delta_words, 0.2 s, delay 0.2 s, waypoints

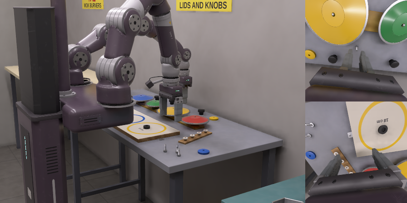R 68 425 1520, 0 100 0, -51 0 86, 94. L 141 454 1889, 1 100 0, -45 0 89, 24. Base. Camera 512, 0 24 97, 100 1 0

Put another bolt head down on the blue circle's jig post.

R down 1 tipaway 0 L down 15 tipaway 0 B500500500
